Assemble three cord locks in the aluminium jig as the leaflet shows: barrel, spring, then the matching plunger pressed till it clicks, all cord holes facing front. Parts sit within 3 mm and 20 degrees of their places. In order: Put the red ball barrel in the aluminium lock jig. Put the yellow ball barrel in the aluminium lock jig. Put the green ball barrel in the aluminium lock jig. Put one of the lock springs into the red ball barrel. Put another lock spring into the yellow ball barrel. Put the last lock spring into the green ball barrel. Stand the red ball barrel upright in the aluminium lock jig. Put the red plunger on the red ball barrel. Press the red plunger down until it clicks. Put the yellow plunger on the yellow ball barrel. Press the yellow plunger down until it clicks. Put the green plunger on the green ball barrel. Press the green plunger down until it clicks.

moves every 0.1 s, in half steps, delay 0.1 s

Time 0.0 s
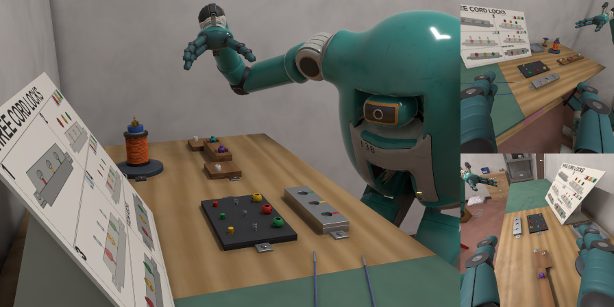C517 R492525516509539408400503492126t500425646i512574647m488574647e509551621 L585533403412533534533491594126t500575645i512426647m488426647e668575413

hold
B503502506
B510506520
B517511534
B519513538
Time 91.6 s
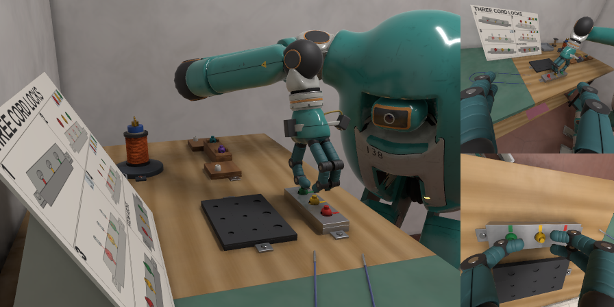C517 R537578443508597478537476410038t500471631i512526631m488526631e480535507 L597533392409533525523491597126t500575645i512426647m488426647e679575411

R498492501t500499500
Rt500503498
Rt500504497
hold
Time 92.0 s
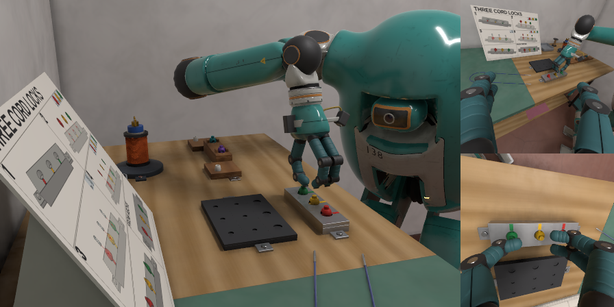C517 R537576443508597477537476410040t500469632i512526631m488526631e479535508 L597533392409533525523491597126t500575645i512426647m488426647e679575411

Rt500497499i500505500m500504500
R500494500497500503500t500493502i500508503m500508503
R501484502494502505500i500508503
R503468503491502508500
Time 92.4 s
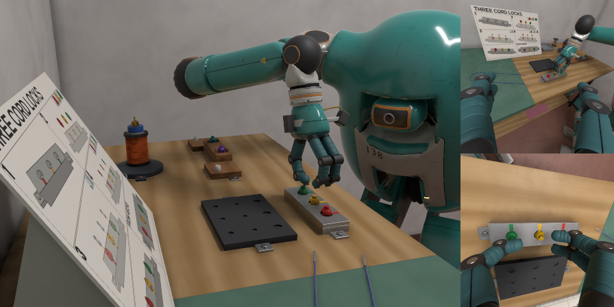C517 R537576443508597476537475411043t500469630i512529632m488529631e479534508 L597533392409533525523491597126t500575645i512426647m488426647e679575411

R504454507488502510500t500498501
R503442513486502512500
R503436519486502512500
R504440523486502512500
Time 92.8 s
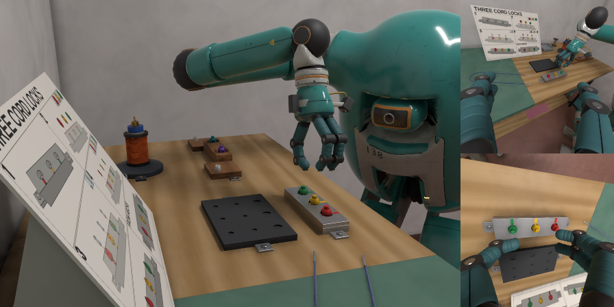C517 R538566444500595468538470412053t500465633i512534634m488534634e479529507 L597533392409533525523491597126t500575645i512426647m488426647e679575411

R504450523486502512500
R503464519489500509500
R502478511494500505500
R501490504
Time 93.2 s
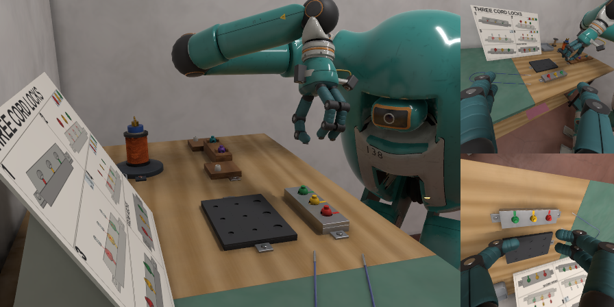C517 R538556448493591459539465415053t500465633i512534634m488534634e479521508 L597533392409533525523491597126t500575645i512426647m488426647e679575411

hold
hold
R500500500
hold
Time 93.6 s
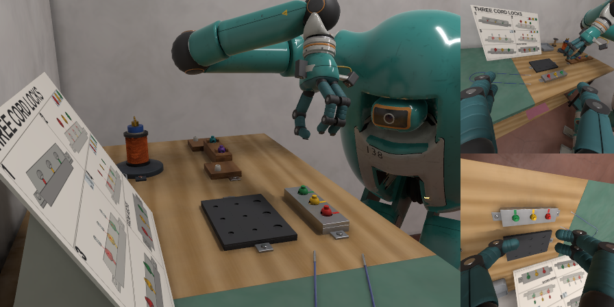C517 R538554449492590458540464416053t500465633i512534634m488534634e479520508 L597533392409533525523491597126t500575645i512426647m488426647e679575411

hold
hold
hold
hold
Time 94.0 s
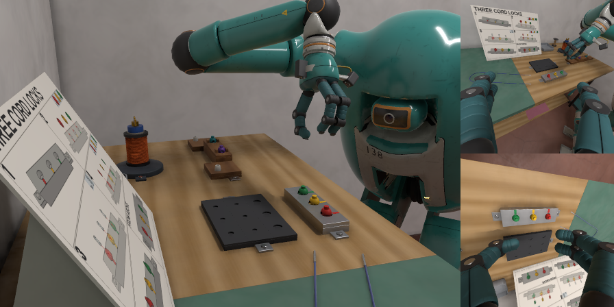C517 R538554449492590458540464416053t500465633i512534634m488534634e479520508 L597533392409533525523491597126t500575645i512426647m488426647e679575411

hold
hold
hold
hold
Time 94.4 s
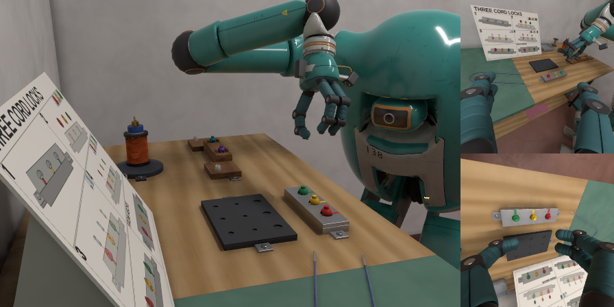C517 R538554449492590458540464416053t500465633i512534634m488534634e479520508 L597533392409533525523491597126t500575645i512426647m488426647e679575411

done
